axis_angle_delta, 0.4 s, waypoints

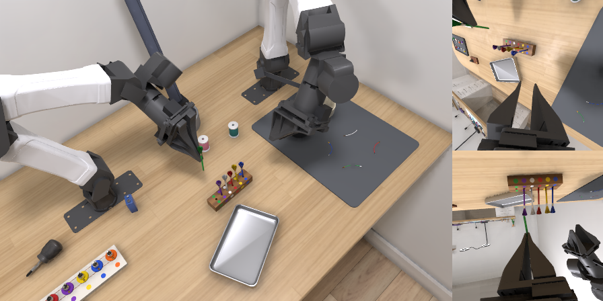R 210 -87 132, 90 16 -41, -21 97 -9, 3. L 294 76 143, 8 -51 -85, 5 86 -51, 24. Camera 630 -301 761, -49 35 -80, 65 75 -8

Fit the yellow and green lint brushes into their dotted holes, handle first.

right position: 2.4 -0.8 -3.7; rotation: 0.49 -0.06 -0.87 11.2; gripper: 0.0
left position: 3.6 7.8 -0.6; rotation: 0.42 -0.90 -0.05 26.2; gripper: 2.4
